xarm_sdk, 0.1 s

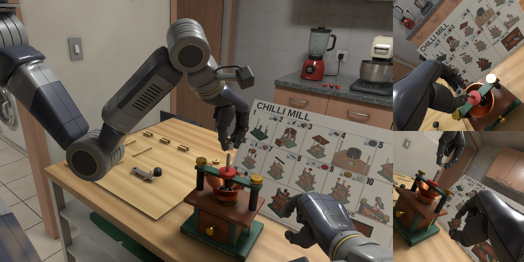R 582 -138 1026, 4 65 -76, 27 73 63, 12, tips 15 28 125, 15 65 126, 6 44 74, -10 40 66, -22 40 59. L 527 21 1125, 0 -1 -100, -91 -42 0, 11, tips 15 -33 124, 24 -57 125, 6 -61 125, -10 -42 56, -22 -42 51. Base. Camera 269 -473 1392, 31 86 -40, 94 -33 3
right.set_servo_cartesian([582.4, -138.4, 1026.3, 140.2, -8.3, 166.7])
right.set_gripper_position(104)
right.move_thumb(15.0, 27.9, 124.6)
right.move_index(14.9, 65.4, 125.5)
right.move_middle(6.3, 43.9, 74.0)
right.move_ring(-9.7, 40.0, 66.1)
right.move_little(-21.6, 39.5, 59.3)
left.set_servo_cartesian([527.0, 20.8, 1125.2, -179.9, -0.4, -65.4])
left.set_gripper_position(95)
left.move_thumb(14.8, -33.5, 124.4)
left.move_index(24.0, -57.2, 125.2)
left.move_middle(5.6, -61.3, 125.0)
left.move_ring(-9.9, -42.3, 56.1)
left.move_little(-21.8, -41.6, 50.8)
base.move(0.0, 0.0, 0.0)

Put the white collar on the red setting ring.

right.set_servo_cartesian([582.5, -138.3, 1026.2, 140.3, -8.3, 166.7])
right.move_thumb(14.8, 27.2, 124.4)
right.move_index(14.6, 65.5, 125.5)
right.move_middle(6.3, 43.8, 73.8)
right.move_ring(-9.7, 40.0, 66.6)
right.move_little(-21.3, 39.5, 58.5)
left.set_servo_cartesian([527.0, 19.7, 1121.5, -179.4, -0.2, -65.4])
left.set_gripper_position(0)
left.move_thumb(16.1, -45.2, 120.6)
left.move_index(22.8, -52.4, 123.6)
left.move_middle(5.5, -54.5, 122.4)
left.move_ring(-10.3, -41.7, 56.4)
left.move_little(-21.0, -40.8, 51.2)
